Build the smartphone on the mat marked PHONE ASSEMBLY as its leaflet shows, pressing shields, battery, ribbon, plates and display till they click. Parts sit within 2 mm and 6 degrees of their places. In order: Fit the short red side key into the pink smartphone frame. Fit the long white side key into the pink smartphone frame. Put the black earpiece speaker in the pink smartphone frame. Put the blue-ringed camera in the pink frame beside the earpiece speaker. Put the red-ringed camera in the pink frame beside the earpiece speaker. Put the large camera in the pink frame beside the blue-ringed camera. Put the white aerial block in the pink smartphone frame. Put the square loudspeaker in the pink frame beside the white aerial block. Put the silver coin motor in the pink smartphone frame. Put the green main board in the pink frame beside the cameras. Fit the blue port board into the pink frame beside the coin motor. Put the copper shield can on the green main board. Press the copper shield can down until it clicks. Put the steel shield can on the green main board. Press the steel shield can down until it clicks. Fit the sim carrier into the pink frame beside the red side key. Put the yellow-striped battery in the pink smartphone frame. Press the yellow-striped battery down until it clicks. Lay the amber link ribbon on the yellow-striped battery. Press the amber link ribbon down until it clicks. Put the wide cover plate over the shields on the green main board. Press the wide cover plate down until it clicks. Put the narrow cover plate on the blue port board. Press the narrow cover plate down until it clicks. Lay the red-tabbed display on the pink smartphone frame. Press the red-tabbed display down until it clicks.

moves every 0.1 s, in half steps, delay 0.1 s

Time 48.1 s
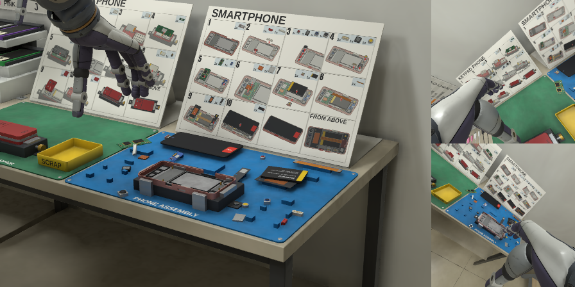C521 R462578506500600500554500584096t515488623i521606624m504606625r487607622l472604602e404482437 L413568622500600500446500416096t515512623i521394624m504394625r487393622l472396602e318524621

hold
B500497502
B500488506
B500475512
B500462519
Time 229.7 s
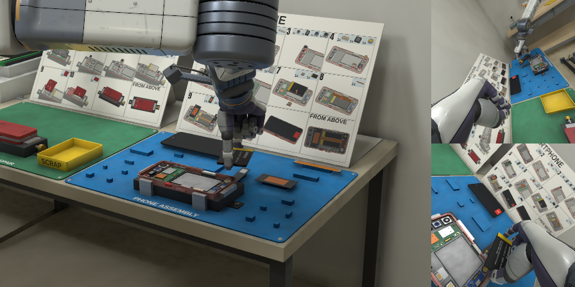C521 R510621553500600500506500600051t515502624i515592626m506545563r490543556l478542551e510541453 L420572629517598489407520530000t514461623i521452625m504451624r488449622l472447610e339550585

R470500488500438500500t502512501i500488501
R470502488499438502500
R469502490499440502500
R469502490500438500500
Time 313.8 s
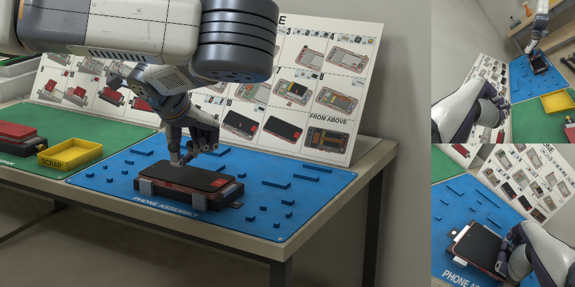C521 R491624549500600500554500584000t518536607i520551608m506544574r491541566l479539560e510545457 L420572629517598489407520530000t514461623i521452625m504451624r488449622l472447610e339549585

Rt500504500
R500498500t500505500
Rt500505499
R500502500t500501499i500498499
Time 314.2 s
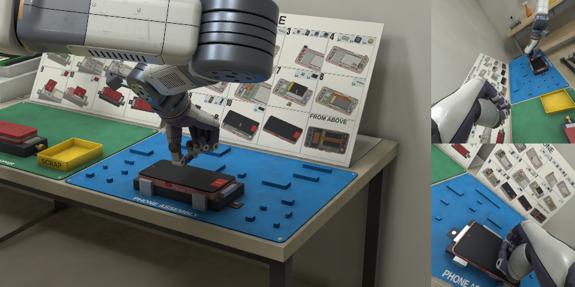C521 R491624549500600500554500584000t517540607i519552609m506544574r491541566l479539560e510545457 L420572629517598489407520530000t514461623i521452625m504451624r488449622l472447610e339549585

R500522500t500502498i501497498m500500497r499500498l500500498e501500510
R500540500r499500497l500500497
R499534502m500500497r500500497
R500520500m500500497r500500497l500500497
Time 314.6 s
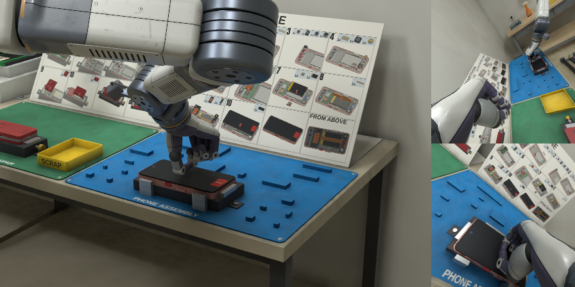C521 R491630549500600500554500584000t517540606i520551608m506544572r490540563l479539557e510546460 L420572629517598489407520530000t514461623i521452625m504451624r488449622l472447610e339550585

R500516500m500500497r500501498l500501498
R499522497t500503499i500497499
R499528497t501504498i500497499m500500497r500501498l501501498
R499532497m500500497r500501498
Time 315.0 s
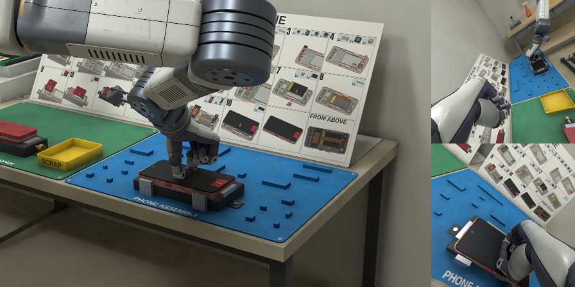C521 R491631550500600502554498584000t517539605i520550606m507544568r490541561l478540555e510547460 L419571628518598489407520530000t514461623i521452625m504451624r488449622l472447610e339549585

R501532498t501504499m500500497r500501497l500501498
Rl500500498
R500530496
R500528496m500501499
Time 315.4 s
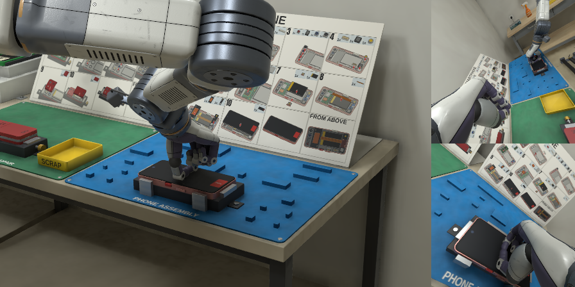C521 R491631550500600502554498584000t517539604i520550605m507544565r490542558l478541553e510547460 L419571628518598489407520530000t514461623i521452625m504451624r488449622l472447610e339550585

R500514496
R500500496
R499492497
R501486498
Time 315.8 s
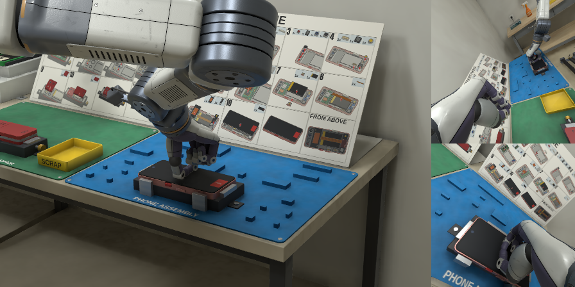C521 R491630549500600500554500584000t517540606i519550607m507545565r490542558l478541552e510547460 L420572629517598489407520529000t514461623i521452625m504451624r488449622l472447610e339550585

R500480500
R500480500
R500488500
hold
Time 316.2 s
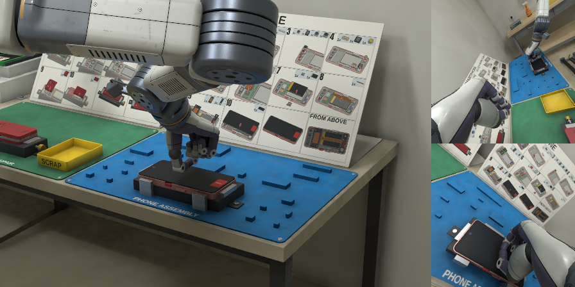C521 R491627549500600500554500584000t517540606i519550607m507545565r490542558l478541552e510546458 L420572629517598489407520530000t514461623i521452625m504451624r488449622l472447610e339549585

R500500500
Rt500502499i500498499 Li501498500
R500496500m500499501l500500501
R500476500t499494503i499507503m500499503r500500502
R501452498t498481508i497522508m500499505l501499504
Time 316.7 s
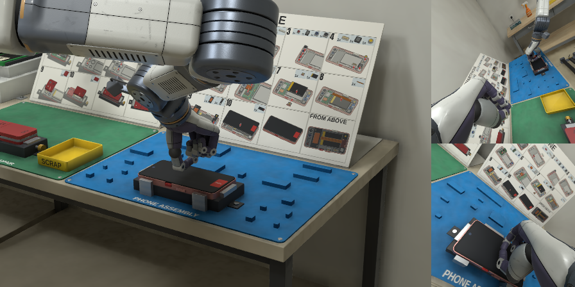C521 R491626549500600500554500584000t517539606i519551608m507544565r490542558l478541553e510545458 L420572629517598489407520530000t514461623i522452625m504451624r488449622l472447610e339549585

R506430492t496473509i496532508r500498506l501497504
R510416485t498477506i497526505m500500506r500500504l500499505
R520418472t499487502i499513501m500500505r500501503l500500504
R528430461r500500502l500500502
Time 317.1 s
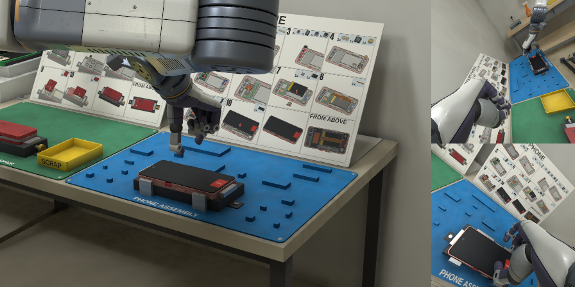C521 R492610547500600501554500584036t514512616i515583616m507543572r490541563l479539558e509540449 L420572629517598489407520530000t514461623i522452625m504451624r488449622l472447610e339549585

R532454458
R527478462
R517492477t501500500r500499501
hold
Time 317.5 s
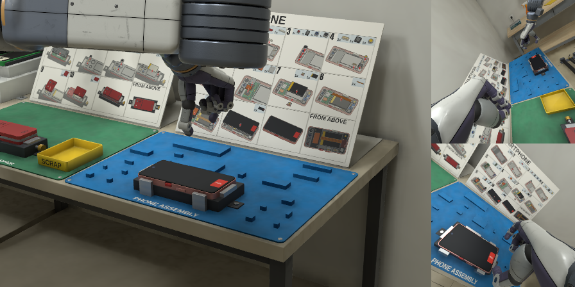C521 R499602539500600500554500584039t514509616i515584616m507544574r490541565l478539559e506537438 L420572628517598489407520530000t514461623i522452625m504451624r488449622l472447610e339550585

hold
R499502502
Li500498500
hold
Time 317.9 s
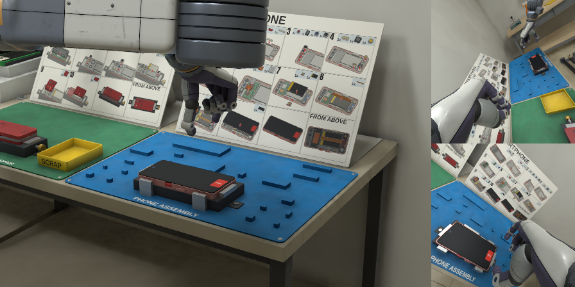C521 R499602539500600500554500584039t515509616i515584616m507544574r490540566l479539559e506537438 L420572629517598489407520530000t514461623i522452625m504451624r488449622l472447610e339549585

hold
hold
hold
hold
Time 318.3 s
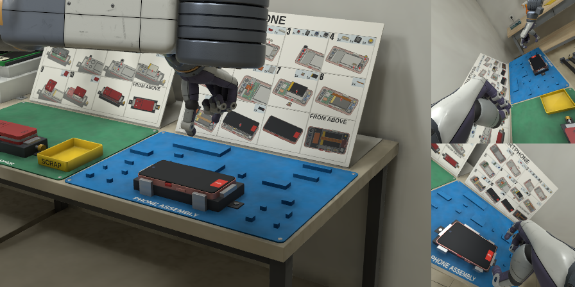C521 R499602538500600500554500584039t515509616i515584616m507544574r490540566l479539559e506537438 L420572629517598489407520530000t514461623i522452625m504451624r488449622l472447610e339549585

hold
hold
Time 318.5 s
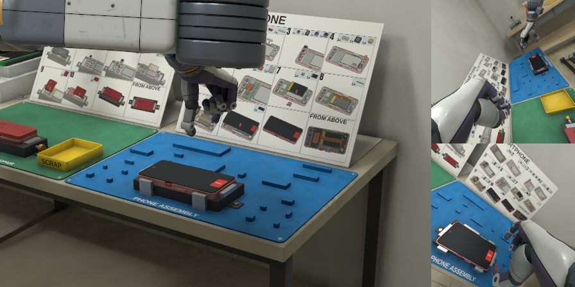C521 R499602538500600500554500584039t515509616i515584616m507544574r490540566l479539559e506537438 L420572629517598489407520530000t514461623i522452625m504451624r488449622l472447610e339549585

hold
hold
hold
hold
hold
hold
hold
hold
hold
hold
hold
hold
hold
hold
hold
hold
hold
hold
hold
hold
hold
hold
hold
Li500497500
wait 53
Li500498500
hold
hold
hold
hold
hold
hold
hold
hold
hold
Li501498500
hold
hold
hold
hold
hold
hold
Li500498500
hold
hold
hold
hold
hold
hold
hold
hold
hold
hold
hold
hold
hold
hold
hold
hold
hold
hold
hold
hold
hold
hold
hold
Li500497500
done
